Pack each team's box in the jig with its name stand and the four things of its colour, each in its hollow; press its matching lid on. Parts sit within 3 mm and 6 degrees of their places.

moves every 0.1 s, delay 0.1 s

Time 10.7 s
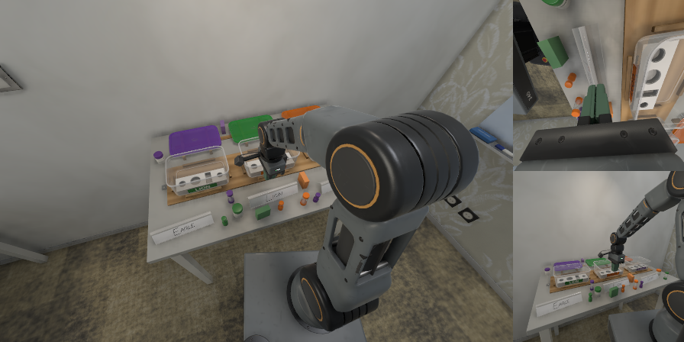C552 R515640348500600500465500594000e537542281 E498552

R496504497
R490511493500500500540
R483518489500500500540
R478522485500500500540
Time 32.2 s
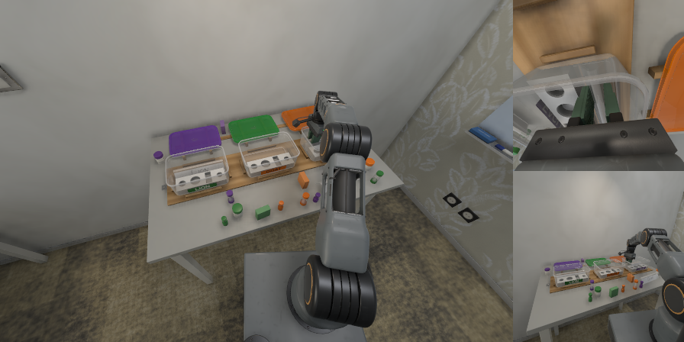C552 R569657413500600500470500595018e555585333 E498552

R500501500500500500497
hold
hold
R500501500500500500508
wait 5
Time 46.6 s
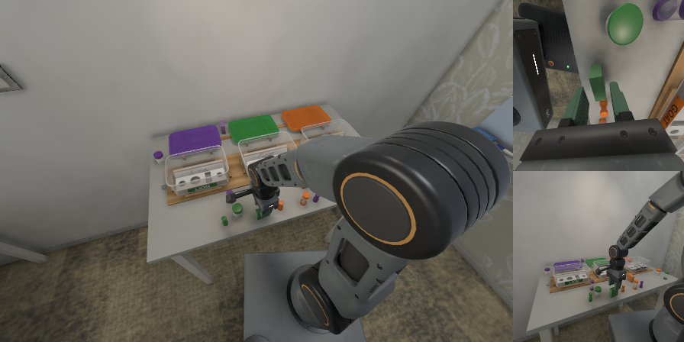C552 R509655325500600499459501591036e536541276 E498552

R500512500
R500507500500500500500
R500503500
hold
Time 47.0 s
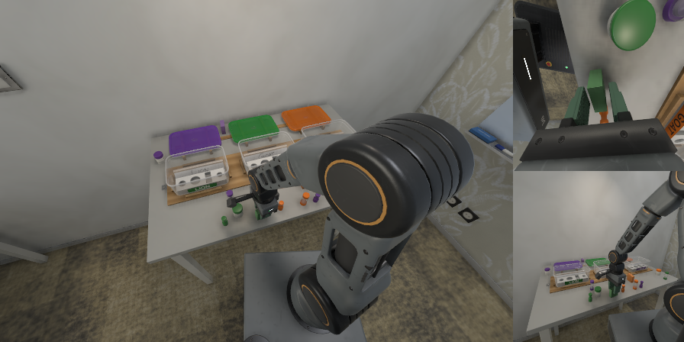C552 R509659325500600500458500591025e534542279 E498552

hold
R500500500500500500494
hold
hold
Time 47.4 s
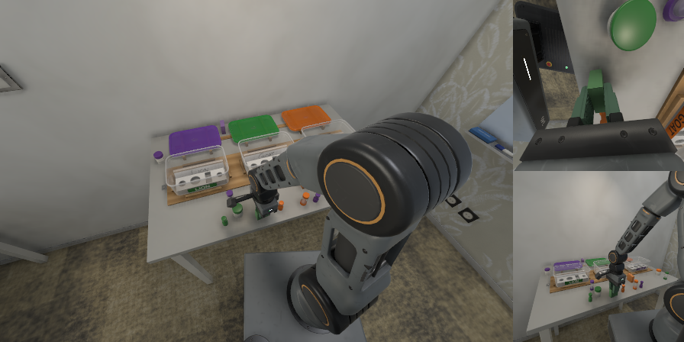C552 R509659325500600500458500591019e534542279 E498552

hold
R500500500500500500496
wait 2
R499487501500499500500
R497473502500498500500
R491462506500493500500
R484461511500487500500
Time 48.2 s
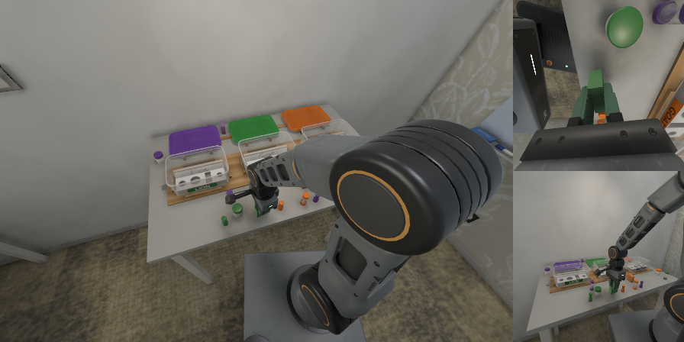C552 R507649326500600500454500589019e538541273 E498552

R478469515500483500500
R476481516500482500500
R476489517500481500500
R476491517500481500500
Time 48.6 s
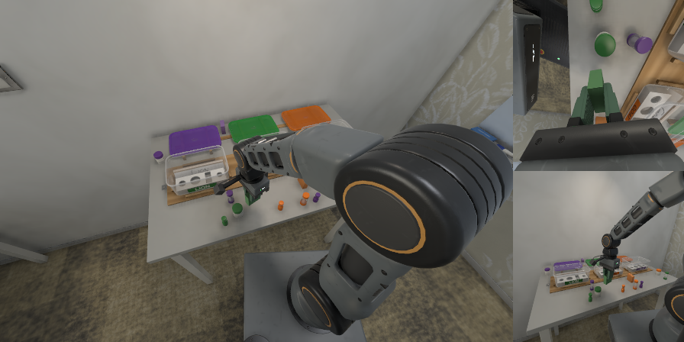C552 R497640332500600500433500574019e536541274 E498552

R476492517500481500500
R476492517500481500500
R476492517500481500500
R476491516500481501500
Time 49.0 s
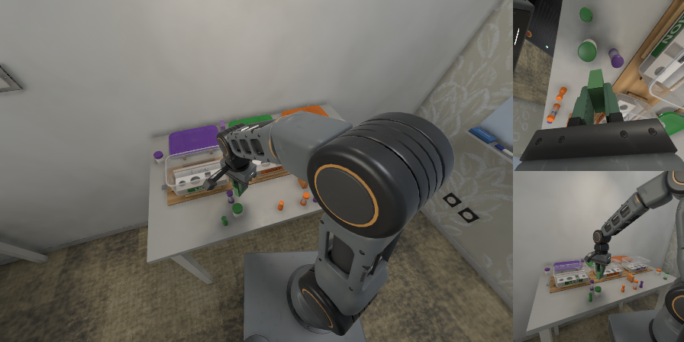C552 R488636339501600500415501553019e530543280 E498552

R475491516500481501500
R475491517500481500500
R476492517500481500500
R476492517500482500500
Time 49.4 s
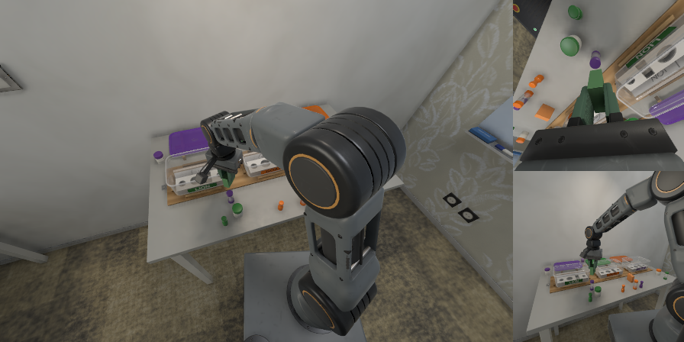C552 R477633346500600500404500528019e525546286 E498552

R476491517500482500500
R476491517500481500500
R476492516500481501500
R476493516500481501500
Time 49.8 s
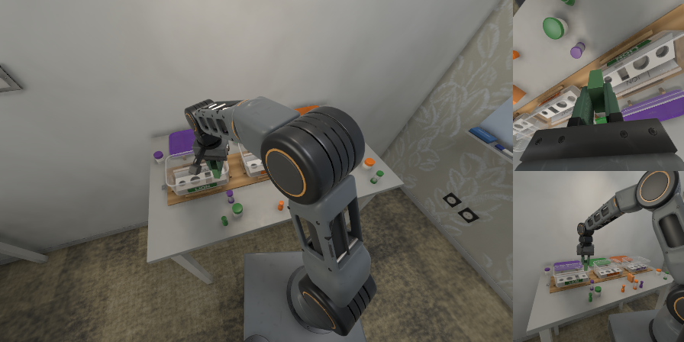C552 R467629353500600499400500501019e518550292 E498552

R476497516500481500500
R476504516501482500500
R480522514501485500500
R486538510500488500500
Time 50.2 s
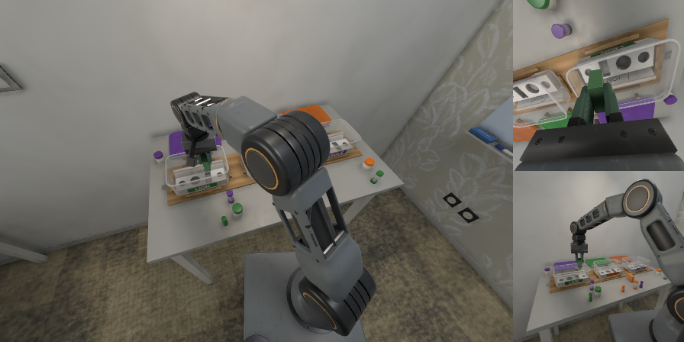C552 R457634360501600500403501474019e511557299 E498552

R492541506
R497532502500498501500
R500517500
hold
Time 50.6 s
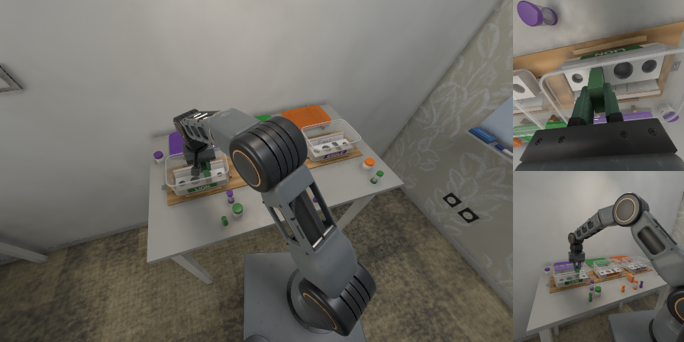C552 R455645361500600500405500470019e507561303 E498552

hold
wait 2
R500507500
R500514500
R500516500
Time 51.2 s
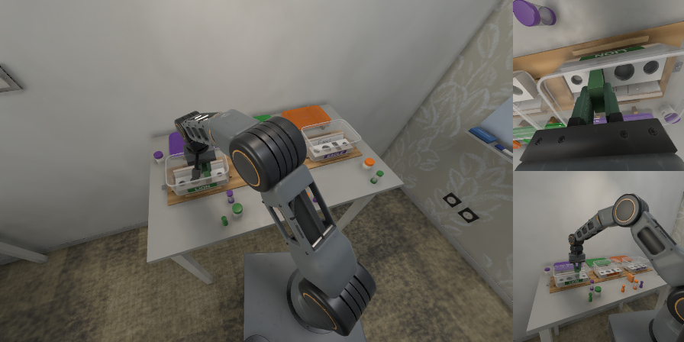C552 R455647361500600499404500470019e506562304 E498552

R500513500
R500511499
R500510500
R500506500
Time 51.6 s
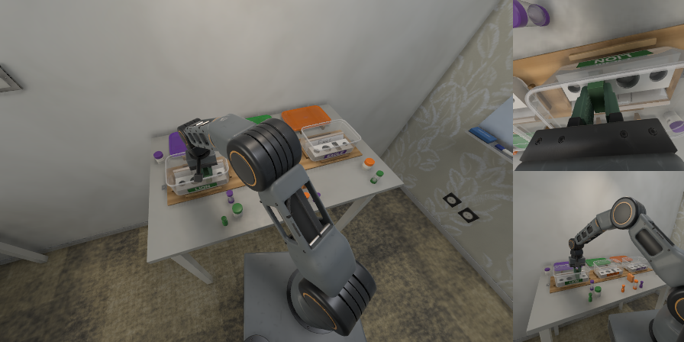C552 R455652361500600500404500470019e505564305 E498552

hold
hold
R500501500500500500510
R500501500500500500508
hold
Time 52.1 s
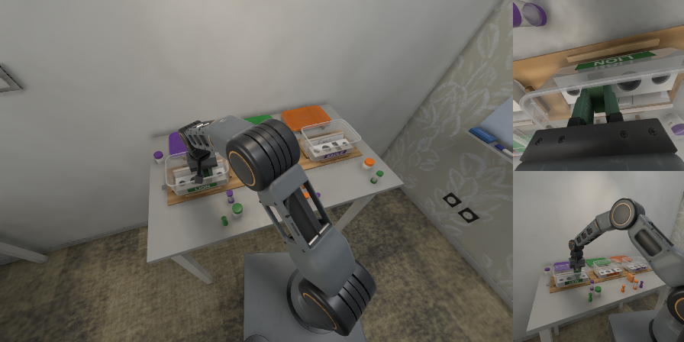C552 R455654361500600500404500470025e505564305 E498552

hold
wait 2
R500492500
R501479499
R506467494500498500525
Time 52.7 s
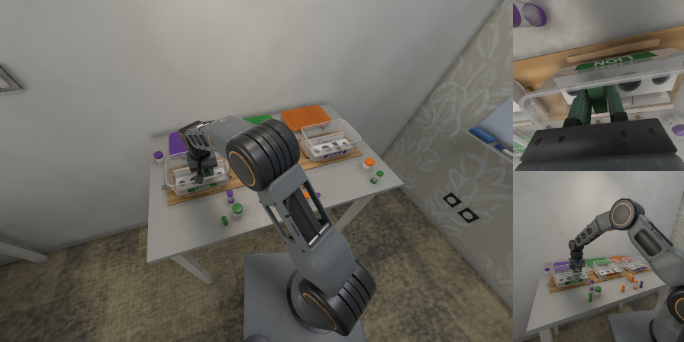C552 R455652361500600500404500470027e506563304 E498552

R514462485500496500500
R523470475500494500500
R531488466500493500500
R535505461500492499500
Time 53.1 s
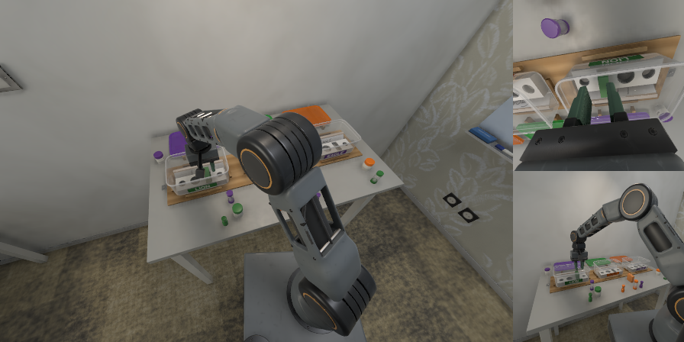C552 R462639354500600500407500464030e515552294 E498552

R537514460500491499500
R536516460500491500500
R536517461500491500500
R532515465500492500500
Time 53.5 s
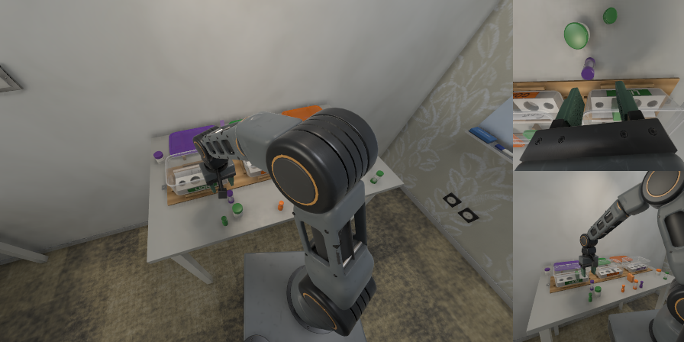C552 R477644337500600501412500453052e525545283 E498552

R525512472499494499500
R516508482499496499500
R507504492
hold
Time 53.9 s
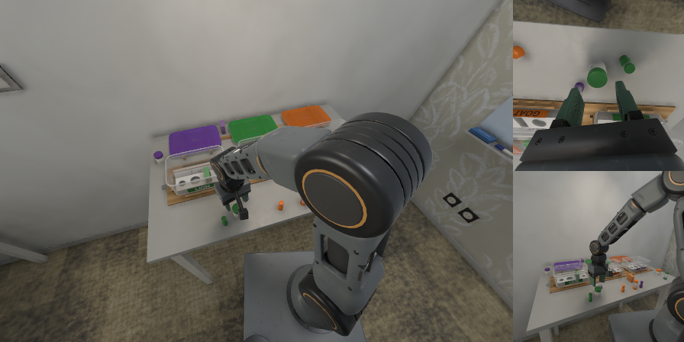C552 R486648327500600500416500446052e529543279 E498552

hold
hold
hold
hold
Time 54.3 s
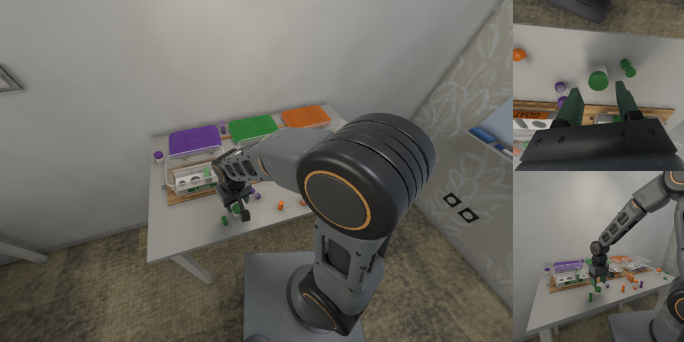C552 R486648327500600500416500446052e529543279 E498552

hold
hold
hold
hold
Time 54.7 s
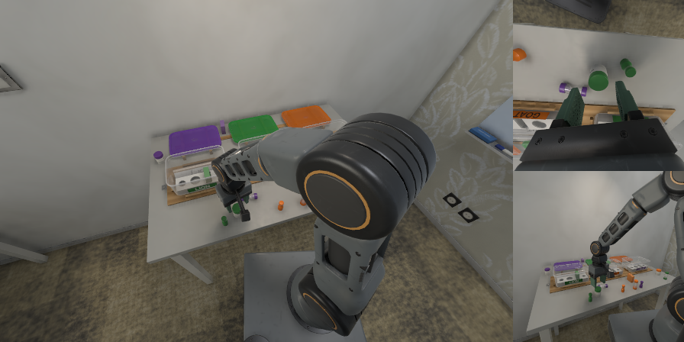C552 R486648327500600500416500446052e529543279 E498552

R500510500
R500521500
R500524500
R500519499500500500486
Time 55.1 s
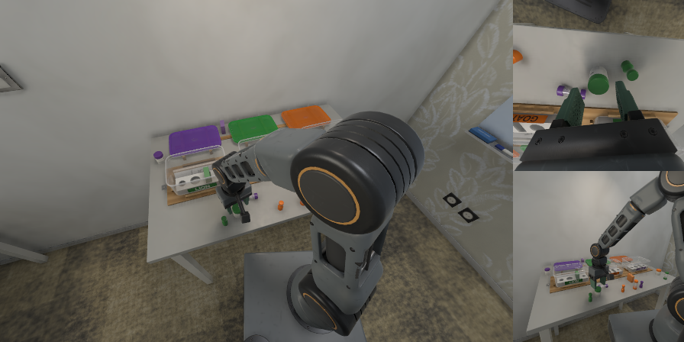C552 R486654327501600500416500446052e526544282 E498552

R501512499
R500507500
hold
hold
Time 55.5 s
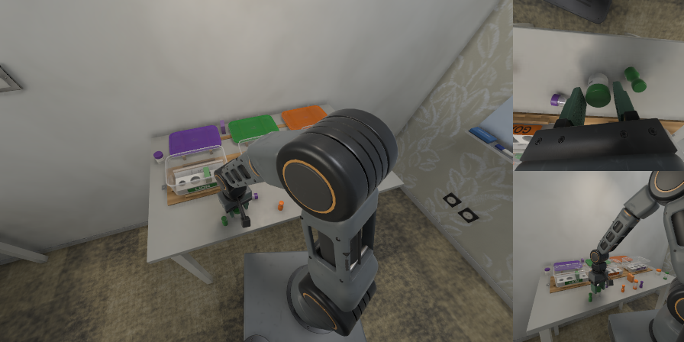C552 R486659327501600500416500446038e524545284 E498552

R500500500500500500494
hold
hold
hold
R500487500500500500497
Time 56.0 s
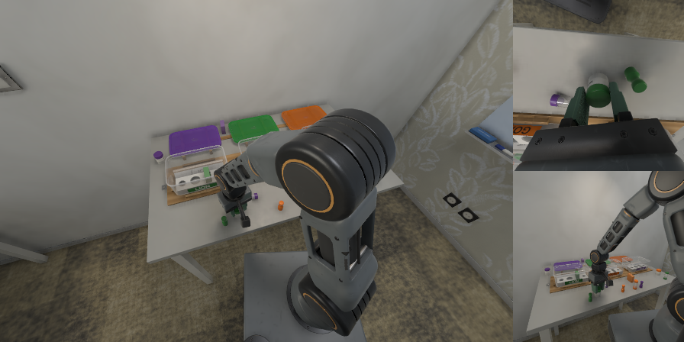C552 R486659327500600500416500446035e524545284 E498552

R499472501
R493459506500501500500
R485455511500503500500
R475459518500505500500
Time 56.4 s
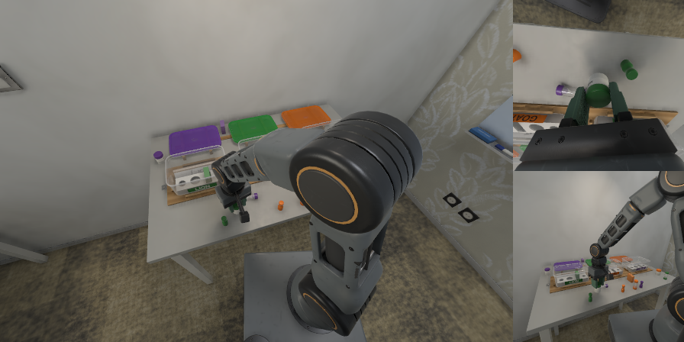C552 R484646328500600500415500447035e529543279 E498552

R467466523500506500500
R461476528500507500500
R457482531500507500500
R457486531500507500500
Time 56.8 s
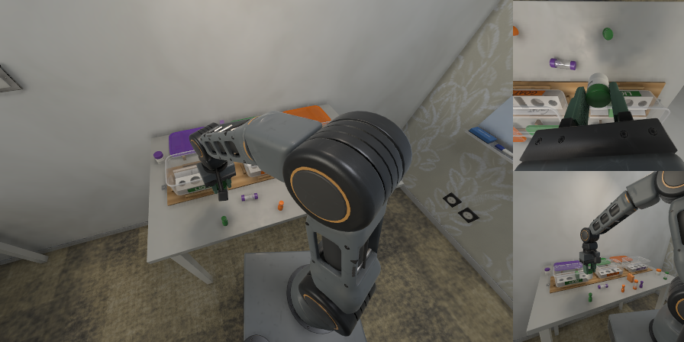C552 R470633338501600500411500455035e521546285 E498552

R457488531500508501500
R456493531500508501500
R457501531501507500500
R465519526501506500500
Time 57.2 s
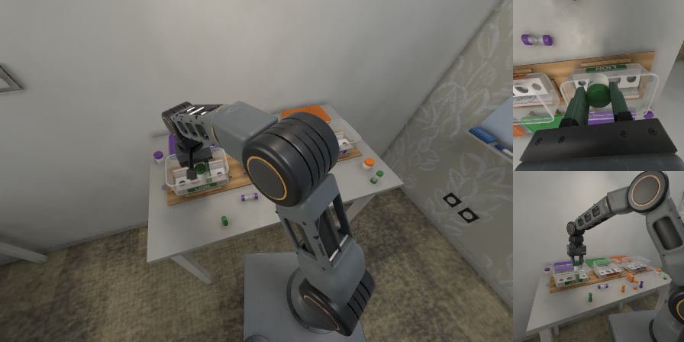C552 R452629351500600499406500465035e508557296 E498552

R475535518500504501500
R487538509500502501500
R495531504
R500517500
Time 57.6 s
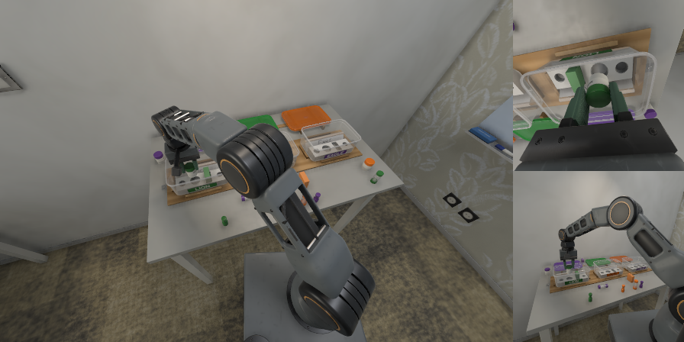C552 R443642358501600499405500470035e501566302 E498552

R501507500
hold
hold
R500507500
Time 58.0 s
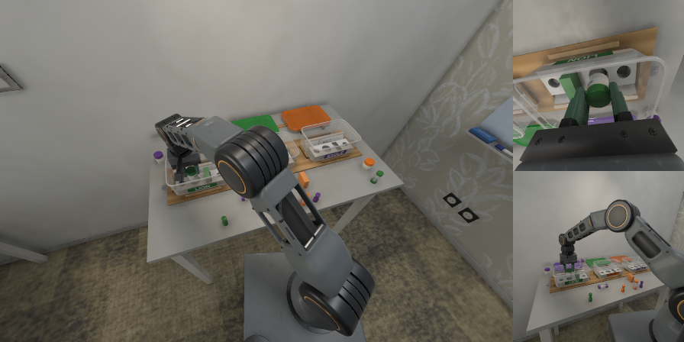C552 R443645358500600500405500470035e501566303 E498552

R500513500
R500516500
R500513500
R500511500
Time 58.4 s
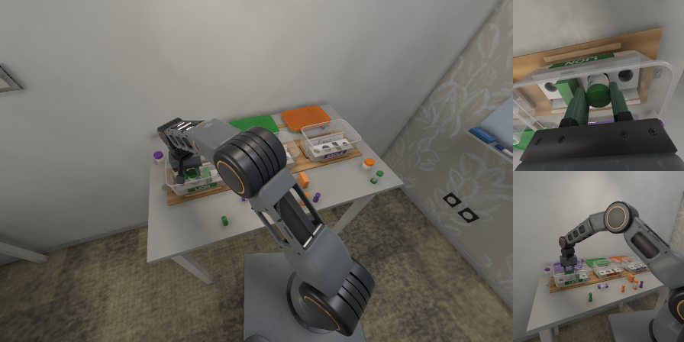C552 R443650358500600500405500470035e500568304 E498552

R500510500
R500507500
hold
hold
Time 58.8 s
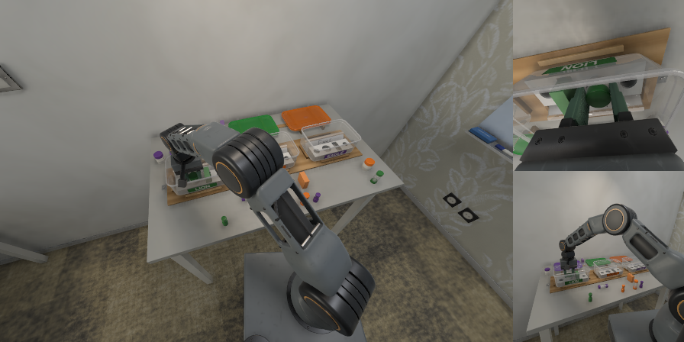C552 R443653358500600500405500470035e499569304 E498552

R500501500500500500508
hold
hold
hold
R501493500
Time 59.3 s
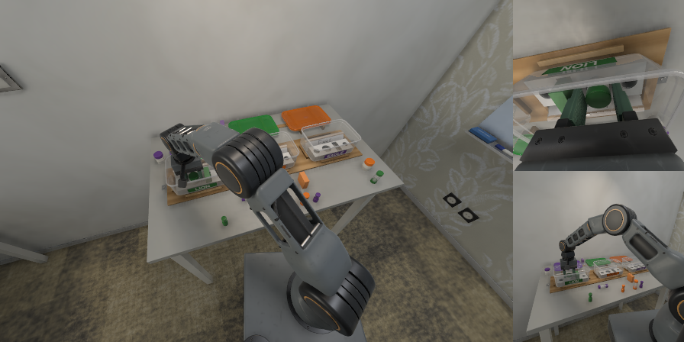C552 R443654358500600500405500470043e499569304 E498552

R501481500
R504469495500500500491
R509462488
R518467478
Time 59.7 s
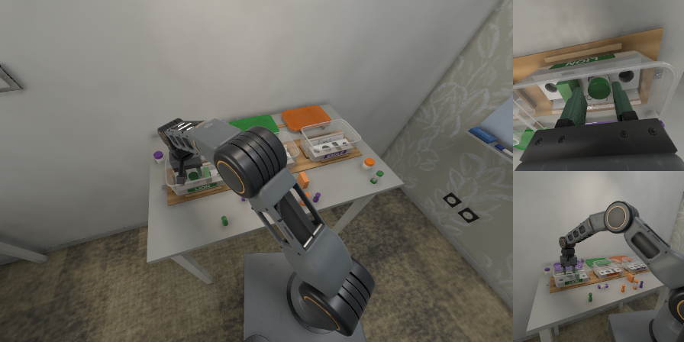C552 R444645356500600500405500470043e503563300 E498552

R525482468
R530498462
R532508460
R532513461
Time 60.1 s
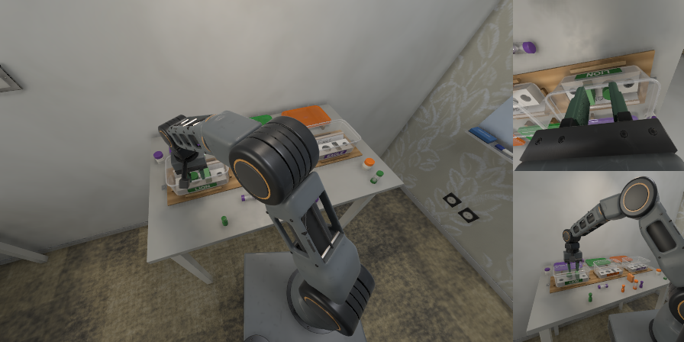C552 R455639343500600500405500470034e513551290 E498552

R531515461
R530514462
R531514462
R528512466
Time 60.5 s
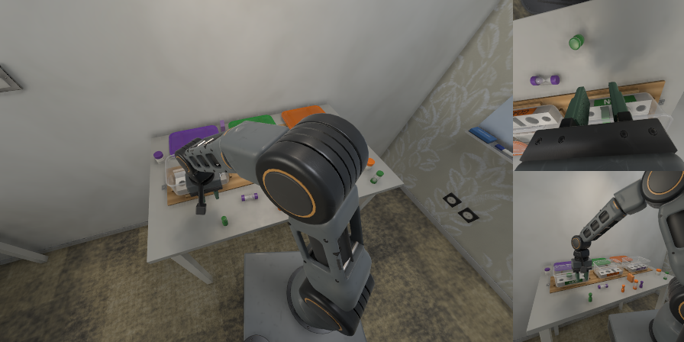C552 R468645327500600500405500470034e522545281 E498552

R521510473
R513506483
R506503493
hold
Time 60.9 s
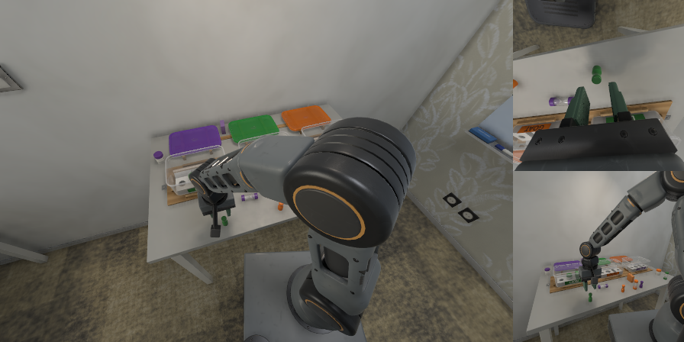C552 R475648317500600500405500470034e526543277 E498552

hold
hold
R500511500
R500522500
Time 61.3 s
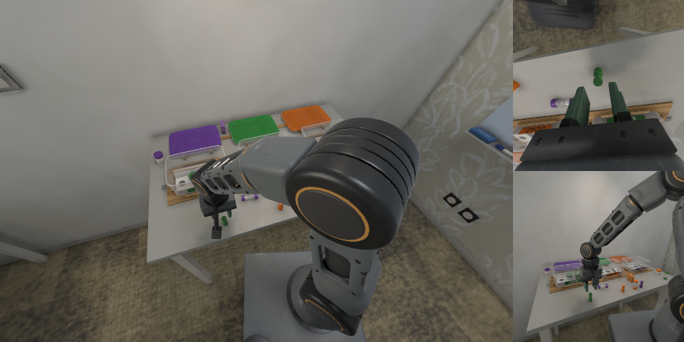C552 R475649317500600500405500470034e525543277 E498552

R500524500
R500519500500500500487
R500512500
R500507500
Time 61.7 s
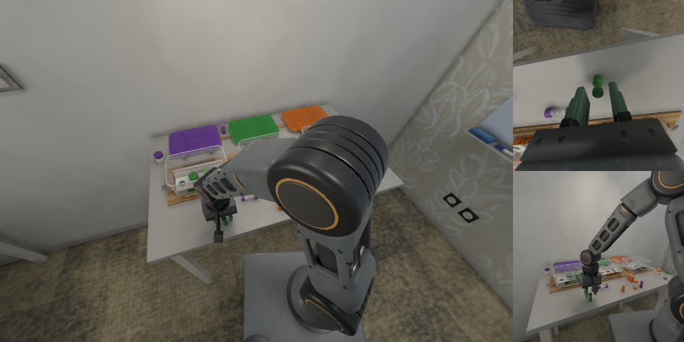C552 R475658317500600500405500470034e520546281 E498552

hold
hold
R500500501
R500500501500500500494
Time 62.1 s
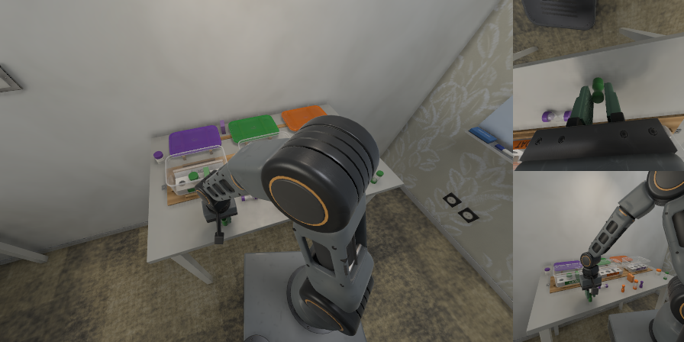C552 R475659317500600500405500470021e520546281 E498552

R500500500
R500500500500500500495
hold
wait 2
R500487503
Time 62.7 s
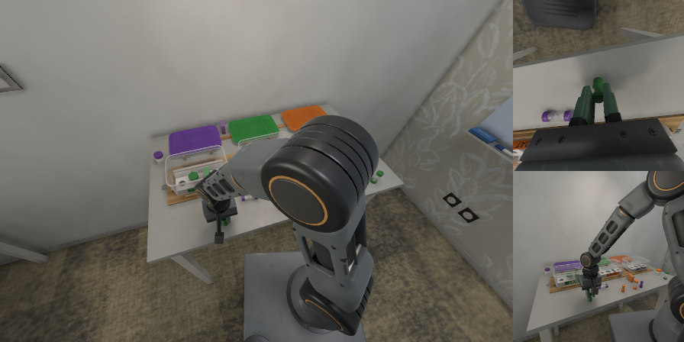C552 R475659317500600500405500470017e520546281 E498552

R499473508
R496463520
R494462532
R491466542
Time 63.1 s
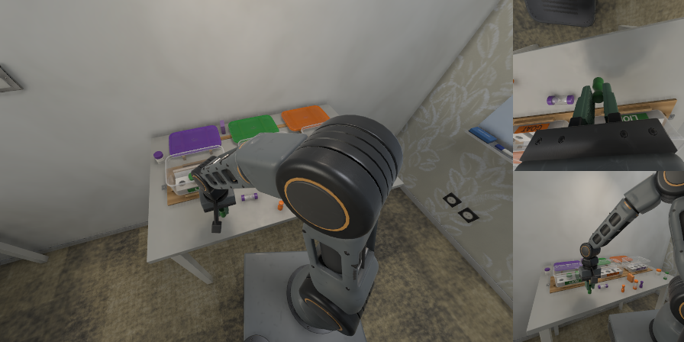C552 R474646325500600500405500470017e524544280 E498552

R491471547
R490475549
R490477550
R490481551
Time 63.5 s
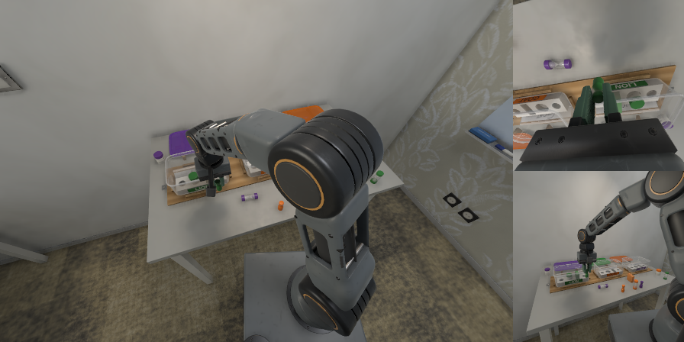C552 R469633348500600499405500470017e521548288 E498552

R490488551
R492508544
R494528534
R496536519
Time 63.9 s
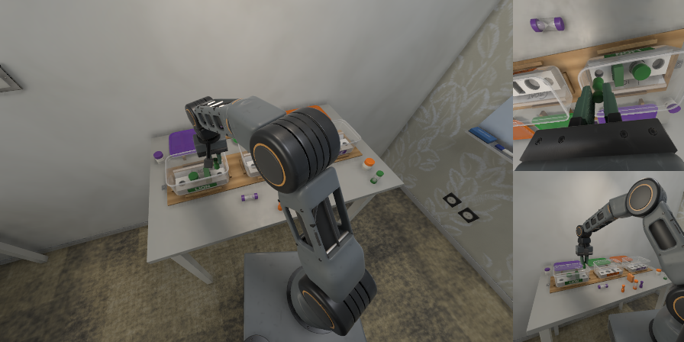C552 R467637363501600499405500470017e514556300 E498552

R498531507
R500518500
R500507499
hold
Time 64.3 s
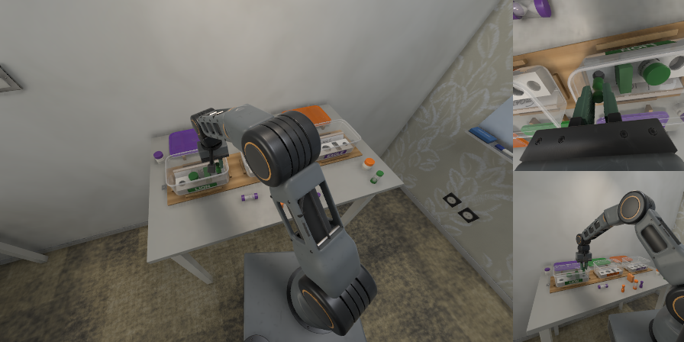C552 R466645365500600500405500470017e512559303 E498552

R500500499
R500501499
R500507500
R500513500
R500516500
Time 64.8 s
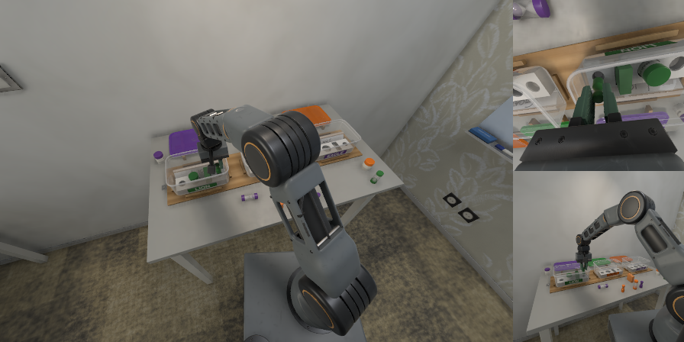C552 R466647365500600500405500470017e511560304 E498552

R500514500
R500512500
R500510500
R501506500
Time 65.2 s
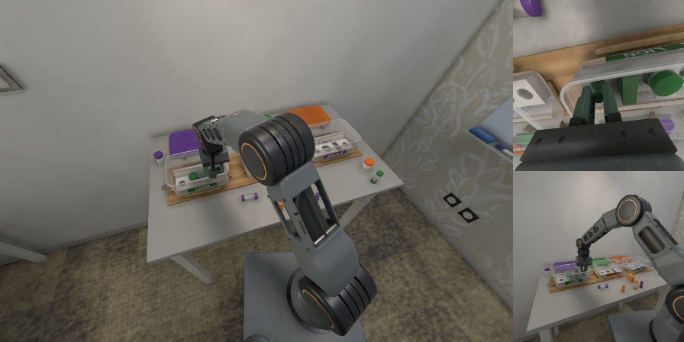C552 R466653365500600500405500470017e510562306 E498552

hold
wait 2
R500500500500500500510
R500500500500500500508
hold
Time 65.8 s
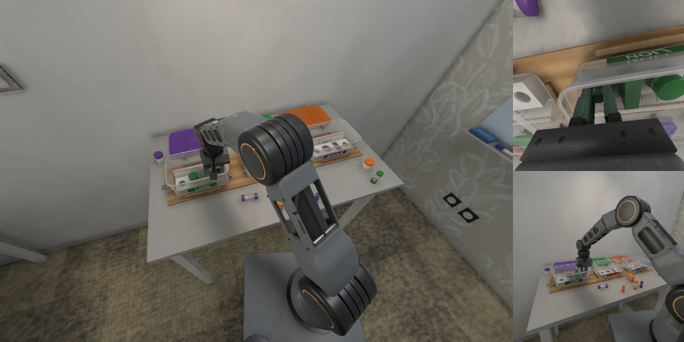C552 R466654365500600500405500470017e510562306 E498552

hold
hold
hold
R500494500
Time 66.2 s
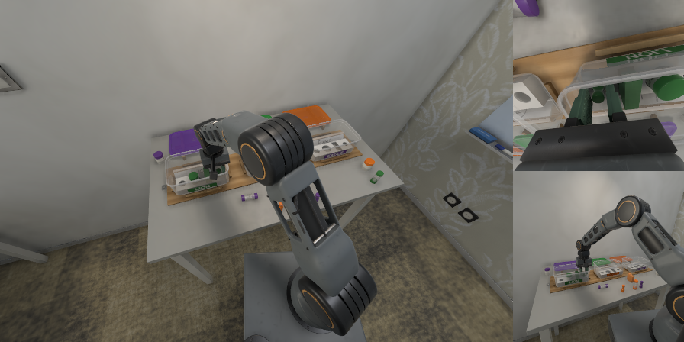C552 R466654365500600500405500470025e510562306 E498552

R500484500
R502472496
R506464489
R512469478500500500515
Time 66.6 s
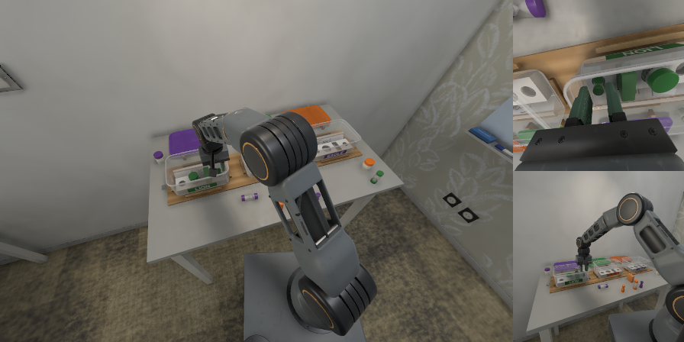C552 R467644363500600500405500470025e513557302 E498552

R517485466
R520501460
R520511460
R518515466
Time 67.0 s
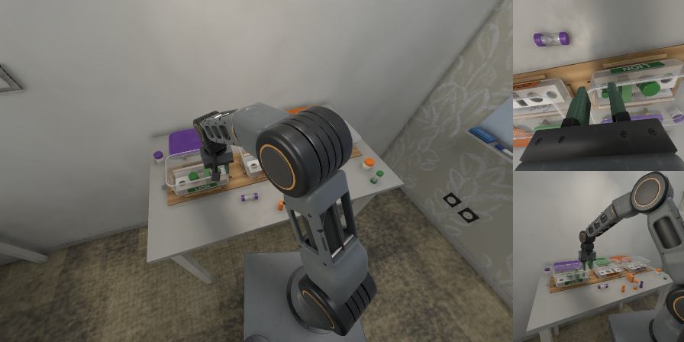C552 R474641350500600500405500470039e520549291 E498552

R514513474
R509508483
hold
hold
